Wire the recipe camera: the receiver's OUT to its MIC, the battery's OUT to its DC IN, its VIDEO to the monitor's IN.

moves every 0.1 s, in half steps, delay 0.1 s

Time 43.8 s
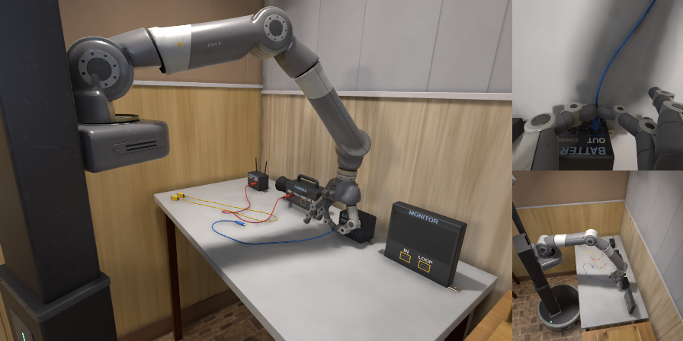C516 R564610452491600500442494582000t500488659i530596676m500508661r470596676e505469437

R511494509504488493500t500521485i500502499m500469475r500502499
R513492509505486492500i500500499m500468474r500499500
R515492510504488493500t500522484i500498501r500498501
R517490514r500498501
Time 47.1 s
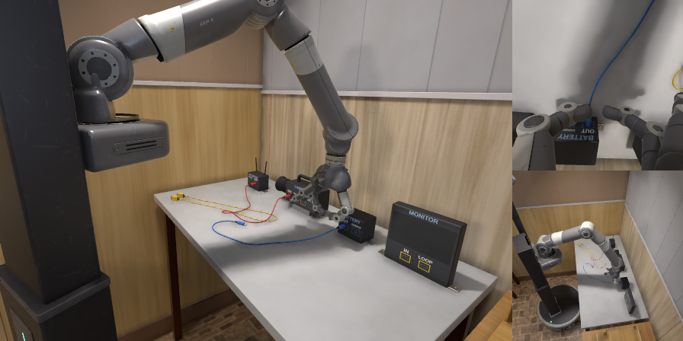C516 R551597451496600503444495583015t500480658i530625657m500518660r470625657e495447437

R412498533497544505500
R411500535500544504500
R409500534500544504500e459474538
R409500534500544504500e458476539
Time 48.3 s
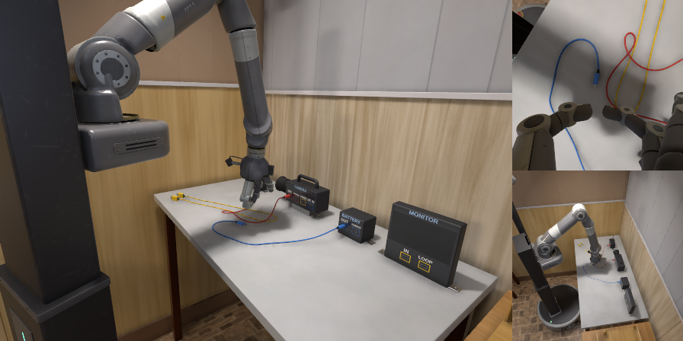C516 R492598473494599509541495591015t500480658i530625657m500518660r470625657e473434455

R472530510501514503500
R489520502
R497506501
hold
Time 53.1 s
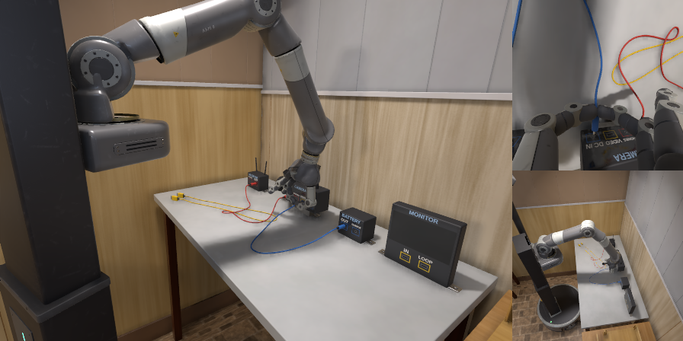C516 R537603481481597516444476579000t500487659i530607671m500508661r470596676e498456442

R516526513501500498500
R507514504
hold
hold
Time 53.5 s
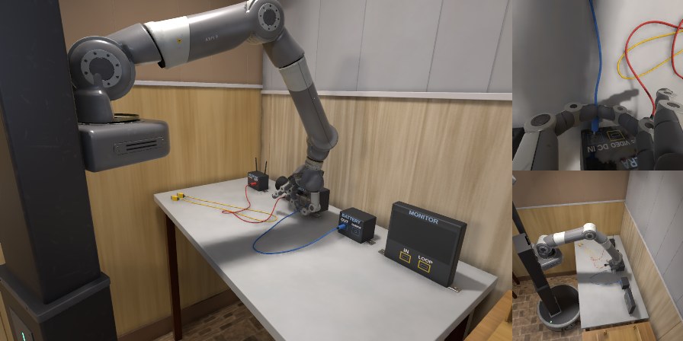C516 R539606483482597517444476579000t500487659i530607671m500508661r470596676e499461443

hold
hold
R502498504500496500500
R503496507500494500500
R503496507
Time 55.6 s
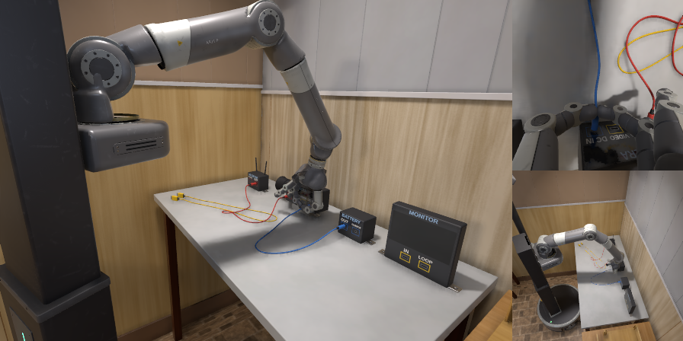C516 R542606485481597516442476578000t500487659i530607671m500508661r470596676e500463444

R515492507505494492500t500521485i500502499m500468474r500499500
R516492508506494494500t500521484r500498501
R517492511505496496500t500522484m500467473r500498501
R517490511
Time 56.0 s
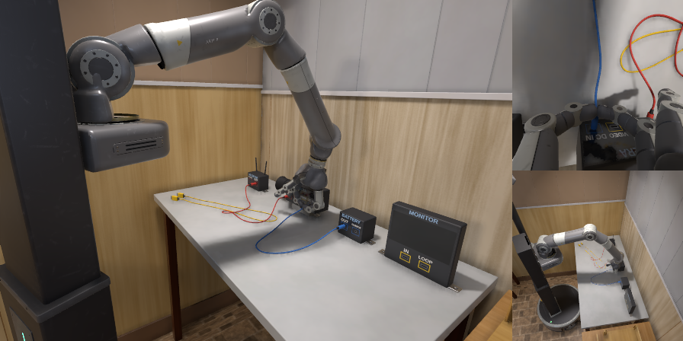C516 R543606486483597518438475574000t500488659i530608670m500507662r470596675e500463442

R520490513
R524490515t500523483i500499501
hold
hold
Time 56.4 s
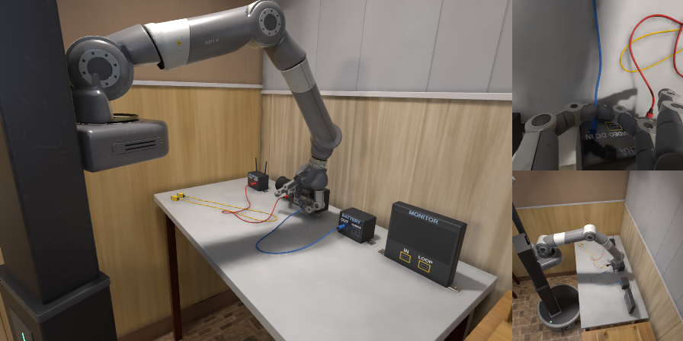C516 R543606486482597518438475574000t500488660i530609670m500508662r470596676e501463442

R510494507
R500498500i500502499
R499498497t500516487i500505496m500475480r500507497
R498496499501498498500t500503495i500513490m500494492r500517491
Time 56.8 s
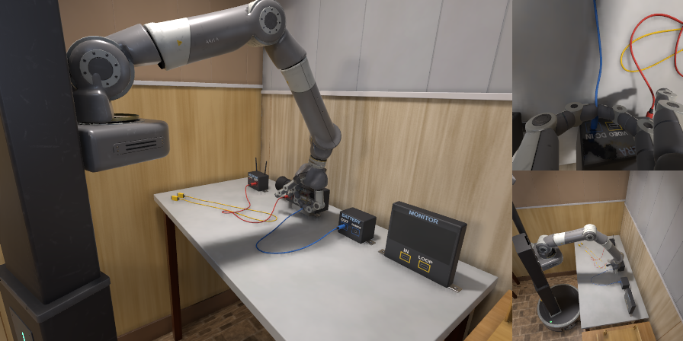C516 R543606486484597518438475574000t500488660i530606671m500508662r470596676e500462442

R498496499t500493499i500511492m500508498r500526483
Rt500492499i500512491m500511498r500521485
Rt500492499i500509493m500512500r500513490
Rt500496499m500506500r500506495
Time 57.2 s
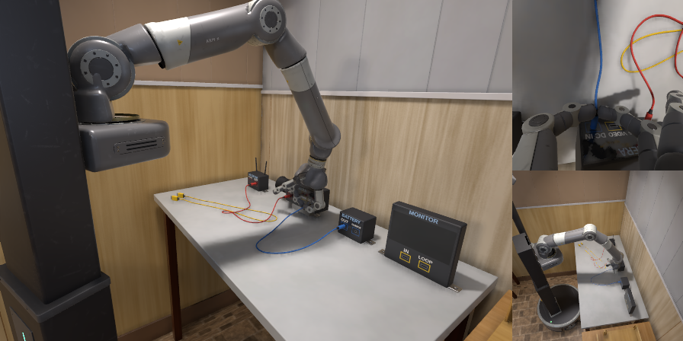C516 R543605486484597519437476573009t500482659i530621661m500515660r470621660e500461441

Rm500501500
hold
Rr500502498
hold
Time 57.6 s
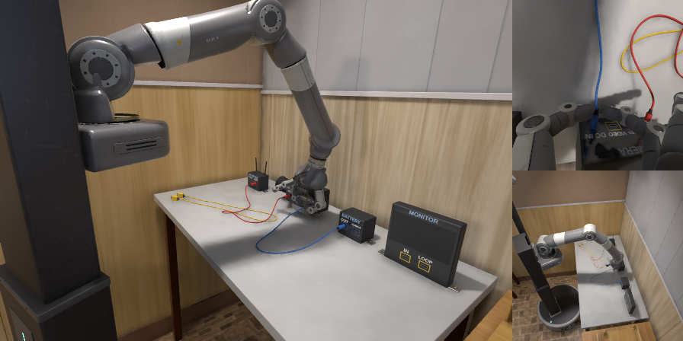C516 R543605486484597519437476573015t500480657i530625657m500518660r470622659e500461441

hold
R495482497
R485464493t500504500m500497500
R461460487498494499500t500504498i500498502m500493497r500501499
R436466485498488499500t500503500i500500499m500498500r500502498
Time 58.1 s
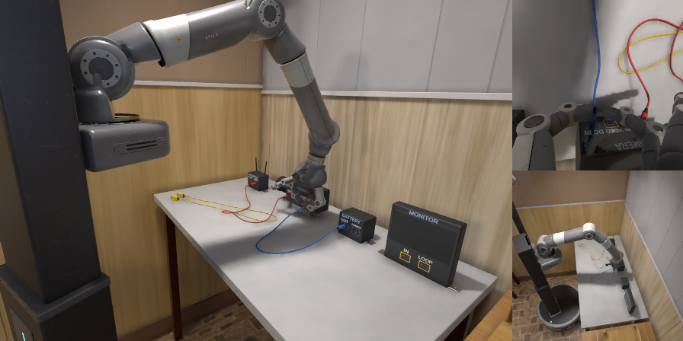C516 R541600484484597519436476573012t500481657i530625657m500516659r470622659e498454440

R420480503499476497500t500505498i500498502m500492497r500501499e470452507
R415492521499464497500t500511494i500494505m500484491r500498501e469468523
R412500536499458497500t500501500i500501500m500498500r500503497e470478531
R415500543500458496500t500498502i500502498m500506504r500505496
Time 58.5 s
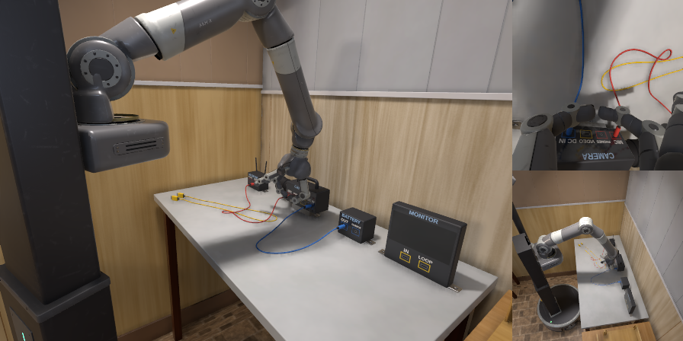C516 R525597485484597516424478561000t500486655i530623659m500508656r470620661e493447442

R415500543500458496500r500509492
R416498541500456496500t500498502r500505496
R415500543500456496500m500502501r500502498
R415500543503458495500
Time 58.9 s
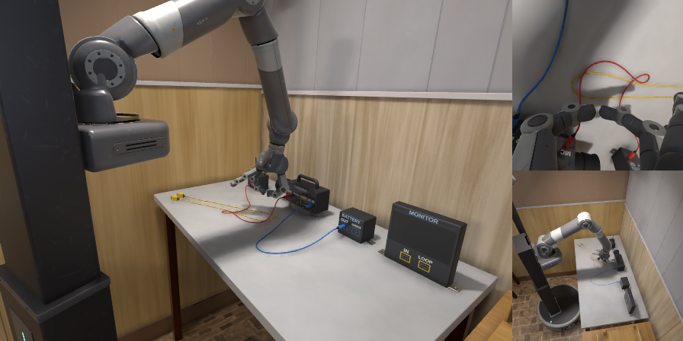C516 R506597494483598511407481532005t500485657i530624657m500513660r470625657e486444449

R414500542505458496500
R415498540502458497500r500502498e461492539
R416500541502456497500r500503497e458494542
R415500543504456498500e462496537
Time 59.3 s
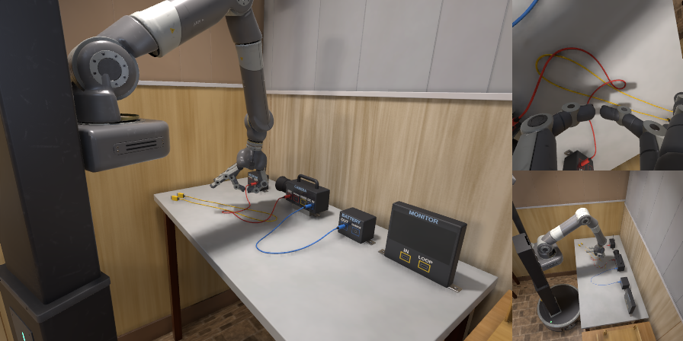C516 R485596505484598507401484496006t500484658i530625657m500514660r470622659e476441459

R416500541504458498500
R417500539505458496500
R416500541507456497500
R414500542506456499500
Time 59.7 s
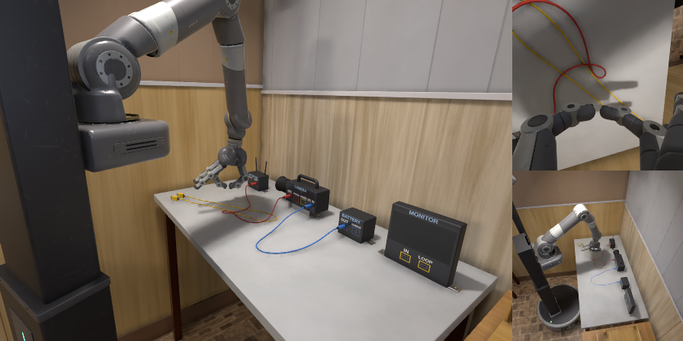C516 R467597514485599505408487462006t500484658i530625657m500514660r470622659e468441467

R416500541506458499500
R416498541506458499500
R416500541504458500500
R416500541504458500500
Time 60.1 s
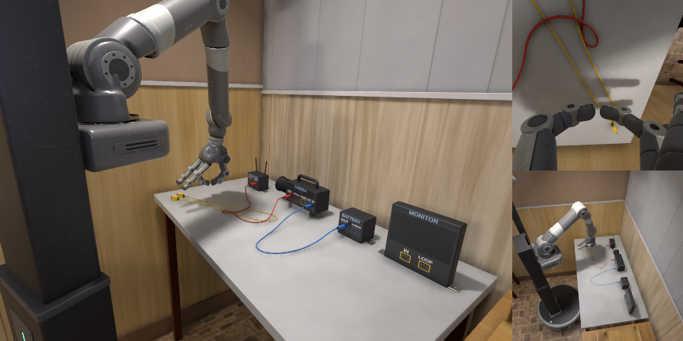C516 R448597523484599503426490434006t500484658i530625657m500514660r470622659e460443474

R417500539506456502500
R416500541506456502500
R421508537504460500500e480526527
R431516534504466500500e494536525
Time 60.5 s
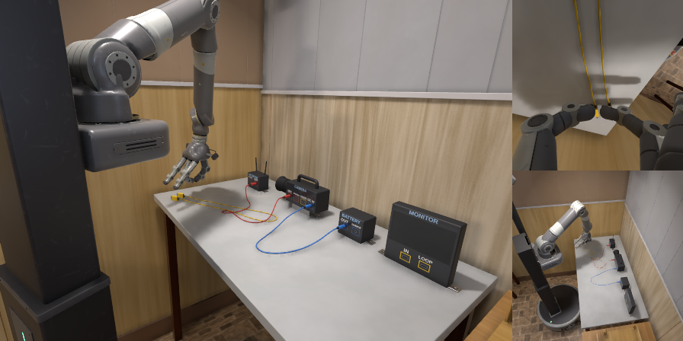C516 R429597532483598501452493413006t500484658i530625657m500514660r470622659e454447480

R454528523503478502500
R475530513503488502500
R490518505502494501500
R497506501
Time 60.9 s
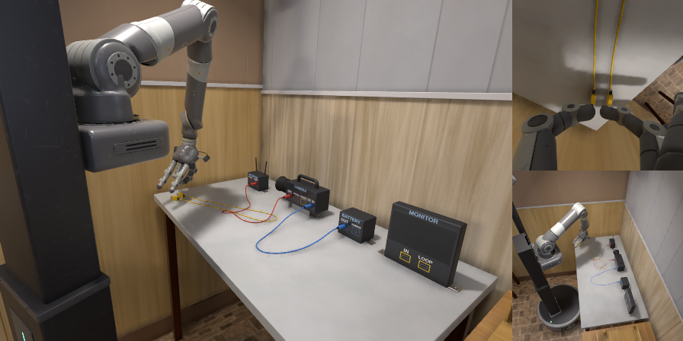C516 R420603537482598500466494406006t500484658i530625657m500514660r470622659e453454484

hold
hold
hold
hold
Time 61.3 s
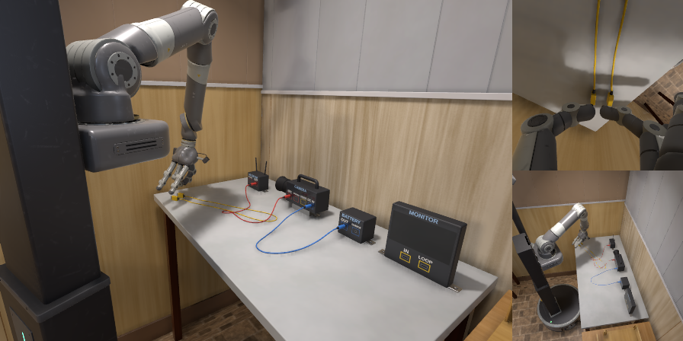C516 R420603537482598501466494406006t500484658i530625657m500514660r470622659e453454484

R493512503503500499500
R488526507504498498500
R486536507504498498500
R486540507506498499500
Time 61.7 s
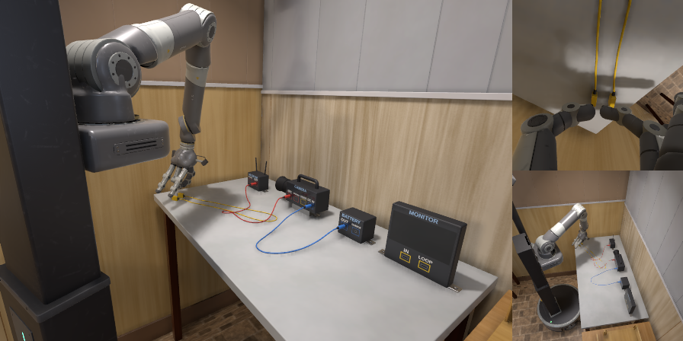C516 R418608538483598503467497406006t500484658i530625657m500514660r470622659e451457486

R491534503
R497522501
R501510506
R505504508
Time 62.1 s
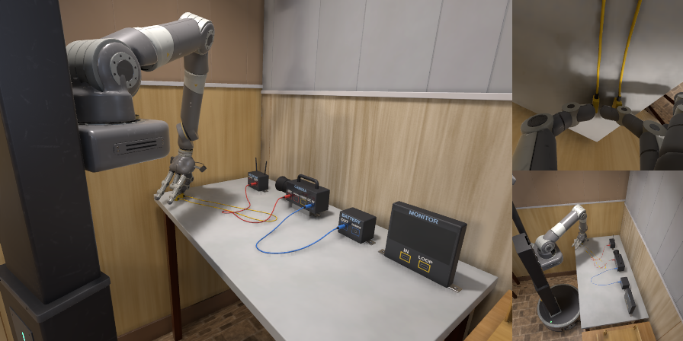C516 R417613539483598504468498405006t500484657i530625657m500514660r470622659e450461489

R505502510
R505504510
R506504513t500499501
R506504513
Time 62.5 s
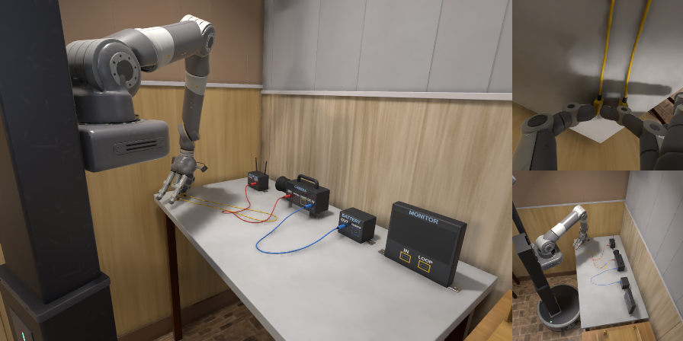C516 R418614542483598504468498405006t500484658i530625657m500514660r470622659e450463489

R506506513
R505508510
R503506507
R501502503
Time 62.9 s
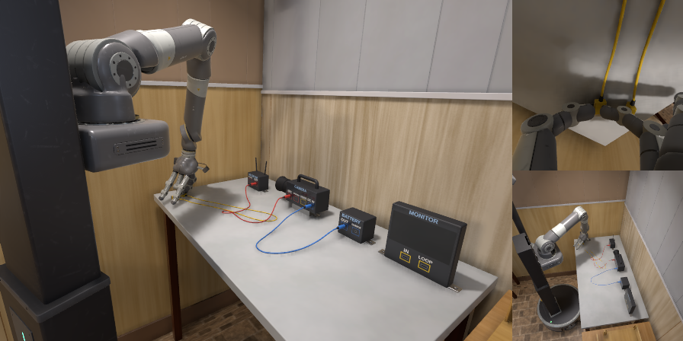C516 R419615544483598504468498405007t500484658i530625657m500514660r470622659e451465490

R500488500
R501474498t500496500m500504500
R507462493497500501500
R511458486
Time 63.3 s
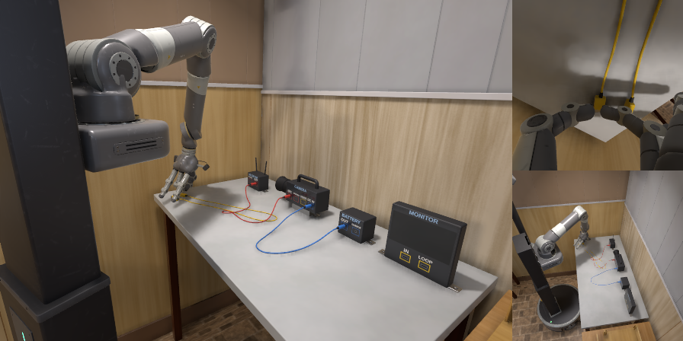C516 R419612544483598504468498405010t500482658i530625657m500515660r470622659e451463489

R514462485496500502500
R511472486494500501500
R509484494
hold
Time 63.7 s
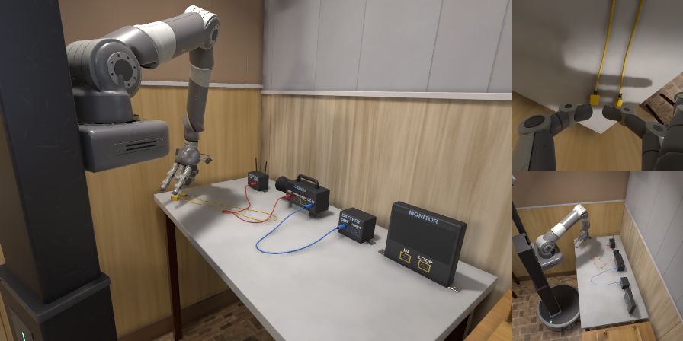C516 R422604541482598501468495405014t500480658i530625657m500517660r470622659e455457485

hold
hold
hold
R504520498
R508540498500502500500
